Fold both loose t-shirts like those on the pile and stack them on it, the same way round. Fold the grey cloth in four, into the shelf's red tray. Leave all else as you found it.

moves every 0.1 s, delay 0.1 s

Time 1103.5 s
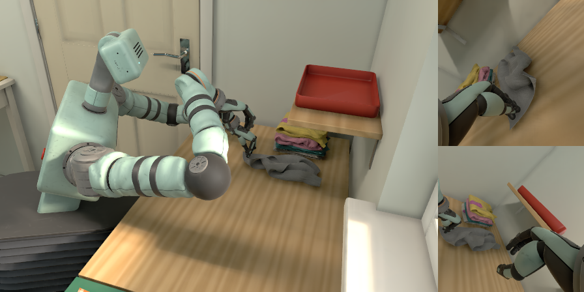C531 R517623478524597508592475531030t512518604i518561605m503561605e496605395 L529677529510600499401510513000t511456603i518460605m503463604e456666584

hold
hold
hold
hold
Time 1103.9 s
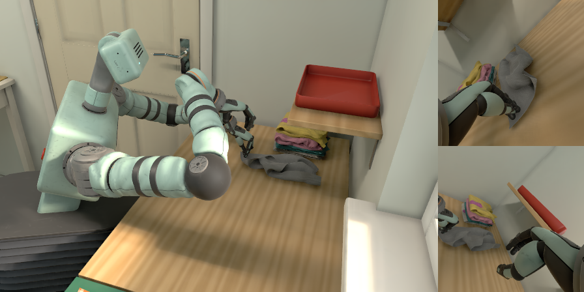C531 R518623478524597508592475531030t512518604i518561605m503561605e496605395 L528677529510600499401510510000t511456603i518460605m503463604e456666584

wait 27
L499496500500502501500t504485493i498513494m501504498
L499492500500504501500t503494497i499508497m501501499
L500489501500504501500t502508501i500496500m501493501
L500488500500505501500t502507502i500498501m501496501
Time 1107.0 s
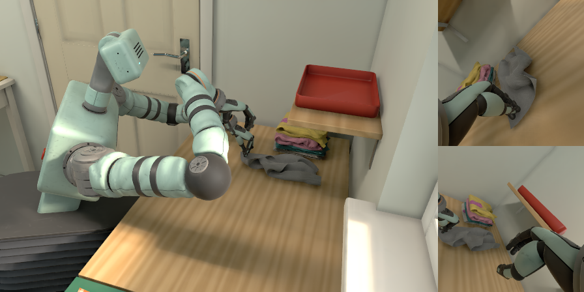C531 R518623478524597508592475531030t512518604i518561605m503561605e496605395 L528676529508600499401509513000t511456603i518459605m502462605e456665584

L500492500501510501500t501512502i499495500m500493501
L500496500501514501500t501509502i500498500m500496501
L500498501500516500500t500515501i500492500m499489501
L500498500500517500500t500511502i501497501m500495502
